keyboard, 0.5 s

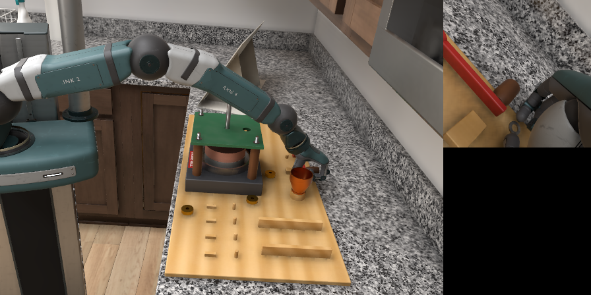R 292 635 968, 0 100 1, 99 0 17, 10, tips 18 29 106, 18 64 107, 6 43 74. Base. Camera 1556, 4 49 87, 100 -8 0

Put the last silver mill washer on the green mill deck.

> f1 x8 thumb 0 5 0 index 1 -7 0
